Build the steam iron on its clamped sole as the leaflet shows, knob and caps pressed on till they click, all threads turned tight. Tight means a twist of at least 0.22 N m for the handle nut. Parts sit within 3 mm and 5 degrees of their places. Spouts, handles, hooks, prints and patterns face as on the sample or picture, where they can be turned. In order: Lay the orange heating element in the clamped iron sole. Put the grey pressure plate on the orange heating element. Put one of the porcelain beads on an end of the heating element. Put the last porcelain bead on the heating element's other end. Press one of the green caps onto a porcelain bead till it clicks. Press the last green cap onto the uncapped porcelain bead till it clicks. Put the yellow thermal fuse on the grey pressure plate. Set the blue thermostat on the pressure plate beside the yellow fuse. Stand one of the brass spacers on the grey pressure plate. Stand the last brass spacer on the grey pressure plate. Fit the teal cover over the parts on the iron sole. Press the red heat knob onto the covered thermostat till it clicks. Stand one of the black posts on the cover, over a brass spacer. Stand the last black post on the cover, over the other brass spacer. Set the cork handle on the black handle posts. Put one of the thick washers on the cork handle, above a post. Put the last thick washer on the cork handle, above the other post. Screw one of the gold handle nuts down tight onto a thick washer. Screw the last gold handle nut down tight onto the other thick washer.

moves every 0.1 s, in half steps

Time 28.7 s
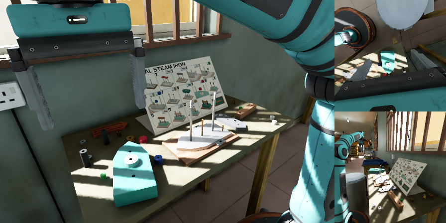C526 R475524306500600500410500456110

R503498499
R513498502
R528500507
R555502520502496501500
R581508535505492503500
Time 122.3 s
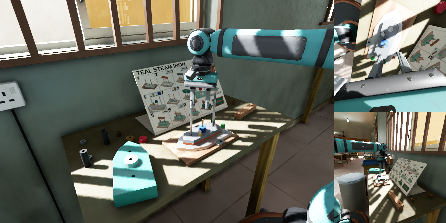C526 R526572411499600498406500534041

R505420590491494503500
R537436595489492504500
R566450596487492504500
R589468593487492504500
R599484591486492502500
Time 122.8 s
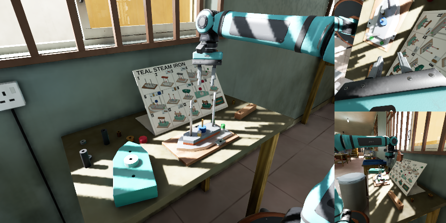C526 R538558435495599487404499528041

R605502588486490502500
R606514589484490502500
R606524588484490502500
R602532590484490502500
R597538591484490502500
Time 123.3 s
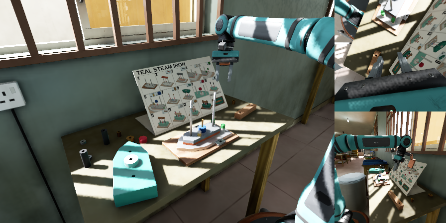C526 R561562456494596473402500520041

R591544593484490503500
R586552595486490503500
R582560595486490501500
R574568595486492500500
R566574593486492500500
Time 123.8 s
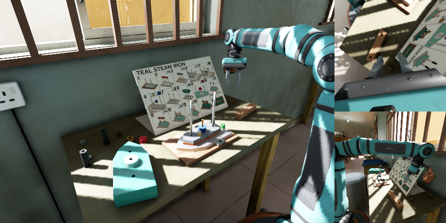C526 R580576479494592461401499513041

R556578583490494499500
R543578569492494499500
R527564543
R514546523498498500500
R505526506
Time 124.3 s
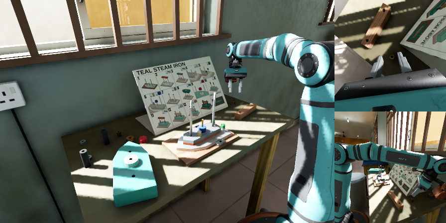C526 R588591491495590456400499510041

R500512500
hold
hold
hold
R500498498
hold
R498498498
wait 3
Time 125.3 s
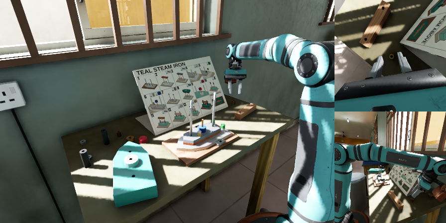C526 R588592492495590456400500510041

R497520494500500500495
R495540492
R495550494500500500497
R498544498
R500538498
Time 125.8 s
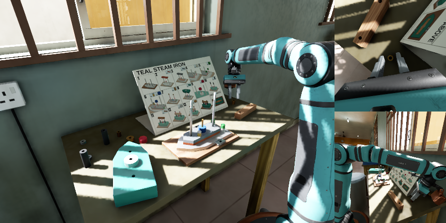C526 R587601491495590456400500510033

R500532498
R500520496
hold
hold
hold
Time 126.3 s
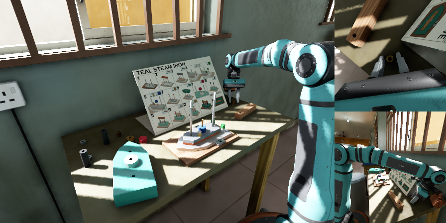C526 R587605491495590456400500510033

hold
R498498498500500500495
hold
R500498498500500500495
hold
R500496498500500500495
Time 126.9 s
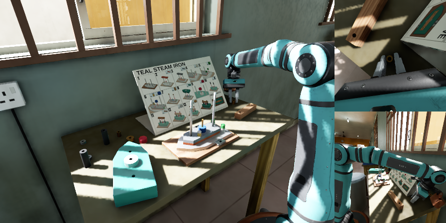C526 R587605491495590456400500510023

hold
R500498498500500500495
R500498498
hold
hold
R500474496500500500495
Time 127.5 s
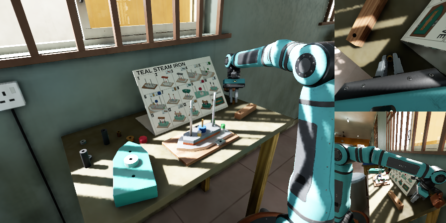C526 R587605491495590456400500510016

R499448488502500500500
R495420466506500499500
R490408439512500499500
R481404411518500498500
R476412394522500498500
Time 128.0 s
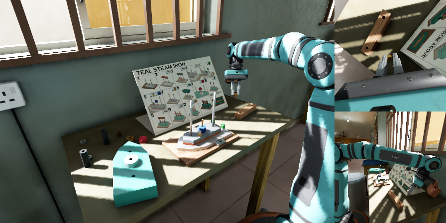C526 R586591484496592460400500510016

R467424383522500498500
R460432379520500498500
R454440376514500499500
R448446374508500499500
R440454373500500500500
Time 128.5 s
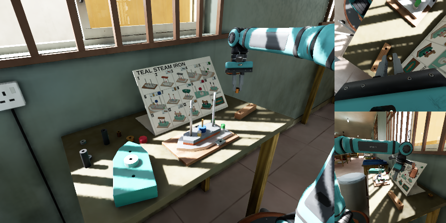C526 R576573454498597476400500509016

R432458372492500501500
R422462375484500503500
R414462379478500504500
R405458388474500504500
R400452399474500502500
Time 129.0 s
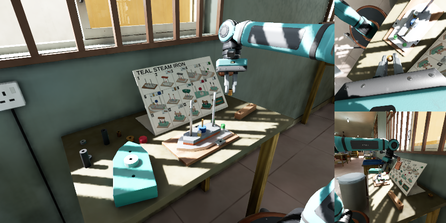C526 R557564425497594465400500509016

R404442420478500502500
R416438441484500503500
R443448467
R468470483
R488494495498502500500
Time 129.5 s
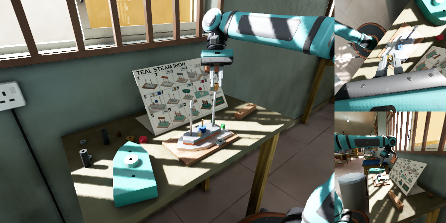C526 R541553413496590456400500509016

R496508496
R500510498
hold
hold
hold
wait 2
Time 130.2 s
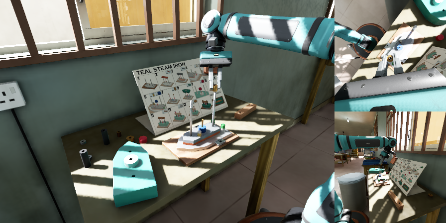C526 R540555412496589456400500510016

hold
R504498500
hold
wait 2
R500504498
R500512496
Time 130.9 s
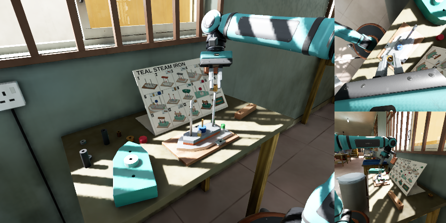C526 R540555413496589456400500510016

R502520496502500498500
R502526496504500498500
R502528498
R500530498502500498500
R500530498
